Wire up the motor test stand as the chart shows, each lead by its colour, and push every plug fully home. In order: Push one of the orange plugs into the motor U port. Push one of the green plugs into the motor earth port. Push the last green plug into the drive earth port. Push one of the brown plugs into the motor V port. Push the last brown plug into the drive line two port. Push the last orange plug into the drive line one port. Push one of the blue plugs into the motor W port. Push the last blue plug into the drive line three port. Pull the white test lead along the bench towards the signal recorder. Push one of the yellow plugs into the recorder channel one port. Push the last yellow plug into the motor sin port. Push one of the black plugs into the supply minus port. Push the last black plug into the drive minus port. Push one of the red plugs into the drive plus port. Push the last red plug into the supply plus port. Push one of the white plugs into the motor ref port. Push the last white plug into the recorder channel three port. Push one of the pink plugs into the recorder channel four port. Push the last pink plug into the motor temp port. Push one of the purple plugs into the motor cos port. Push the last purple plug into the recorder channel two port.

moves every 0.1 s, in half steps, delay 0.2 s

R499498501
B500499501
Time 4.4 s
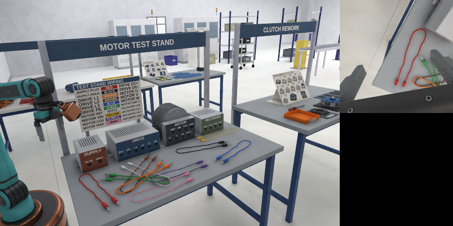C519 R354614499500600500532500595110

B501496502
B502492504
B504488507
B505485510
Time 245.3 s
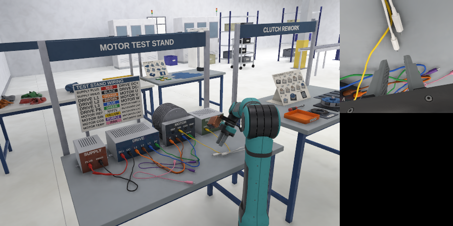C519 R563670564452587485529500404026

hold
hold
R497496497
hold
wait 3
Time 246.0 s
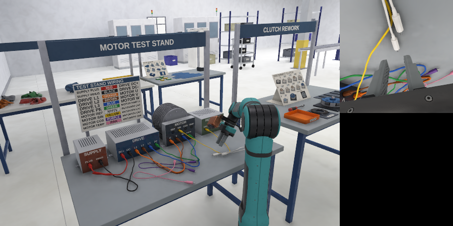C519 R563670564452587485529500404026

R493512495500500503500
R488528492500500508500
R479548489498500510500
R477562489497502511500
R476564492
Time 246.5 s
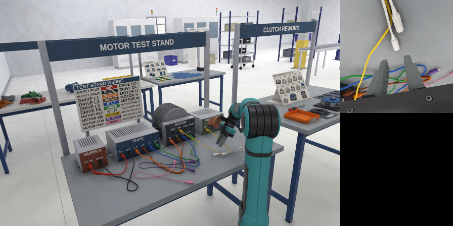C519 R562672564451586485529500404026

R482558492500500506500
R486540494
R492524494
R496512496
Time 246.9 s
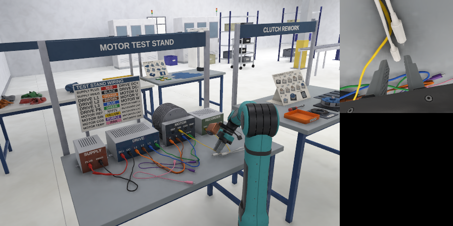C519 R558682563447583484529500404026

hold
hold
hold
R500498497500500500474
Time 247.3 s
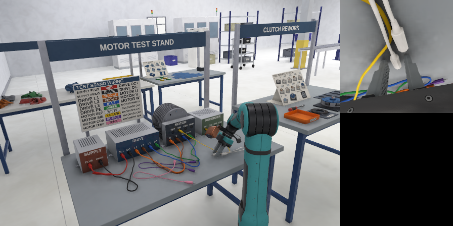C519 R557686562446583484529500404026

hold
hold
hold
hold
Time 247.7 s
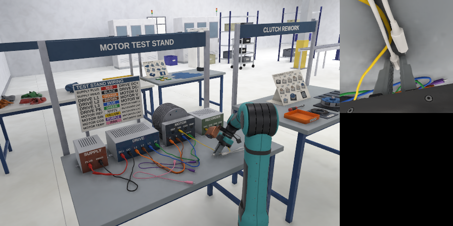C519 R557686562446583484529500404012

hold
R499482499
R499464499500502500500
R491434502500512500500
R484408506500522500500
R472384514500540500500
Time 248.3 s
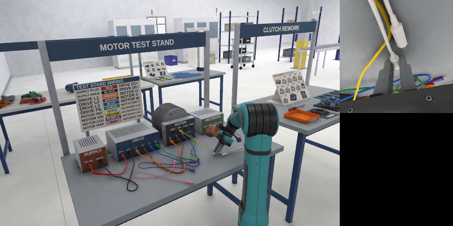C519 R557683562446583484528500404012

R461374519500554500500
R442382528500566500500
R426402534501572501500
R404436545501574501500
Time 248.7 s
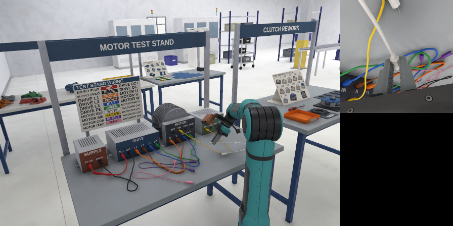C519 R554668564445583494510499401012

R386464553503574500500
R373484559503574500500
R367492562504576502500
R365496562504576502500
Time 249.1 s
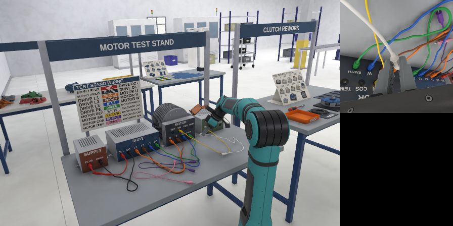C519 R537655573449584518465499406012

R366500560504574502500
R372510561504568502500
R385524560504560502500
R407536558504544502500
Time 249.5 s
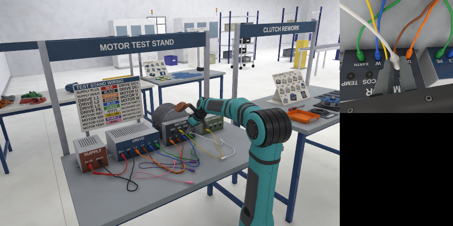C519 R519655582460584536433499426012

R430542554503528500500
R455538543
R473528530
R488514516
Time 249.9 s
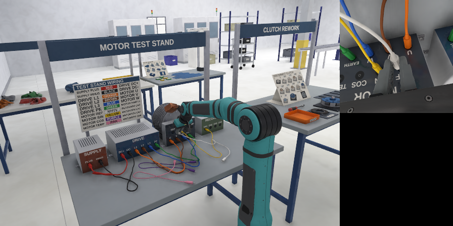C519 R501661593472584547414500448012

hold
hold
hold
hold
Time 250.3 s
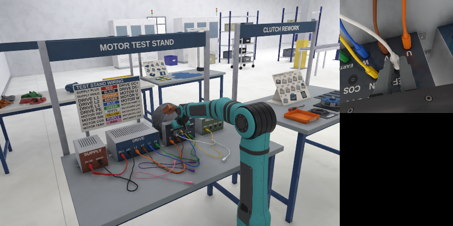C519 R499664596472583548414500449012

hold
hold
R501498499
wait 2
R500498500501500501505
R497496503
R497496505
R494496508501500501500
R494498511
R492498512
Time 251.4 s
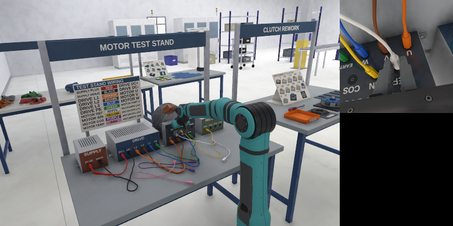C519 R499664596472583548414500449012

R492498512
R494498514
R494498514
R494498514
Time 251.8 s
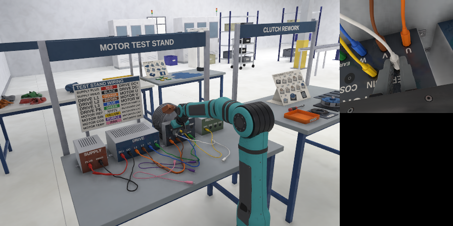C519 R498664598471583548414500449012

R492498515
R489498518
R491498516
hold
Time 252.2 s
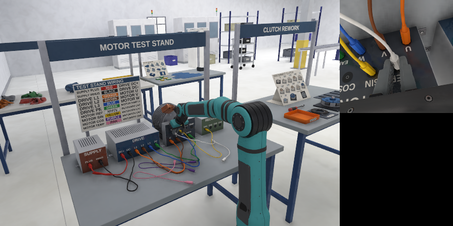C519 R497664600472583547414500449012

hold
R497498505504500502490
R501498499501500501500
hold
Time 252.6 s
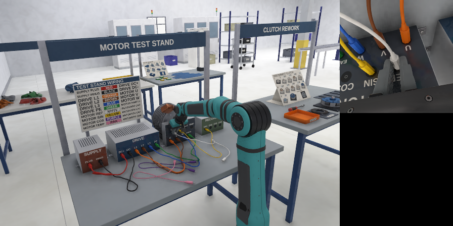C519 R496664600472584546414500449012

R501498499501500501511
hold
hold
hold
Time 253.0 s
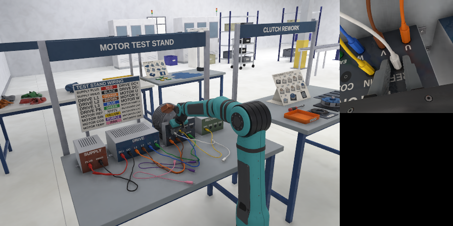C519 R496664601472584547414499449023

hold
hold
R505484490
R511470482500500497503
R525452467500494497500
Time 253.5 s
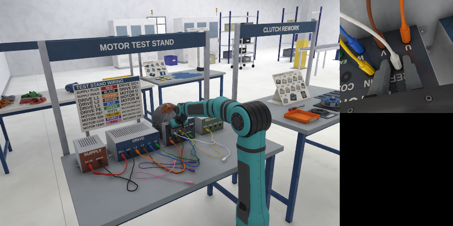C519 R496664600472584547414499449023

R538446455500486497500
R560456447499468499500
R576470441499452499500
R587484439496440498500
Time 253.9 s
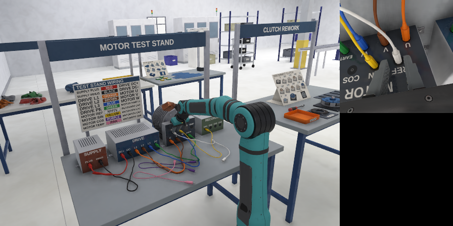C519 R499659597472584547415500448026

R591492437496432498500
R596498436496430498500
R599498436497428497500
R599496436497428497500
